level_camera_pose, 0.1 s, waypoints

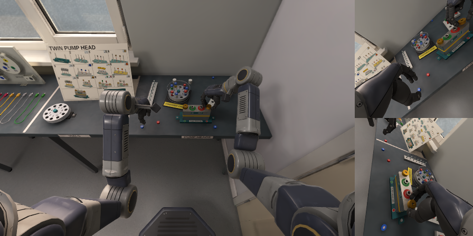R 155 534 491, 0 100 0, -79 0 62, 24, tips 15 27 124, 23 66 126, 6 67 126, -9 40 66, -22 39 60. L -140 503 394, -1 100 -1, -14 -1 -99, 31, tips 15 -24 124, 24 -70 125, 6 -70 125, -10 -40 66, -21 -39 59. Base. Head 0 52. Camera 636, 0 79 61, 100 0 0
R539634373500600500421500562024t500500500i500500500m500500500r500500500l500500500 L465626348499600499486499401031t500500500i500500500m500500500r500500500l500500500 B500500500 E500500

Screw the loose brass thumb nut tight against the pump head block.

R539633373500600499421500562017t500505500i500494500m501494500r500499500 Lm500499501r500501499 B499500500 E503500
